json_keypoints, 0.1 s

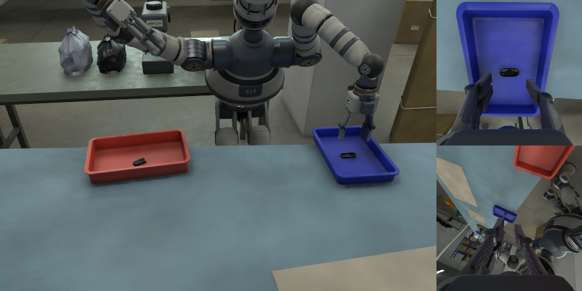R 385 -333 382, 12 70 -71, -91 -20 -35, 20. L 444 268 91, 0 1 -100, 0 -100 -1, 67. Camera 1361 -265 722, -82 9 -57, 11 99 0
{"right": {"points": [370.7, -416.3, 467.3, 403.2, -328.6, 389.4, 366.6, -336.7, 375.3]}, "left": {"points": [443.8, 266.9, 211.3, 444.1, 224.4, 91.0, 444.0, 310.9, 91.6]}}

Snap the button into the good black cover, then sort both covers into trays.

{"right": {"points": [370.3, -416.2, 467.2, 403.0, -328.5, 389.5, 366.5, -336.6, 375.3]}, "left": {"points": [445.2, 267.2, 219.3, 445.0, 224.3, 99.2, 445.1, 310.8, 99.4]}}
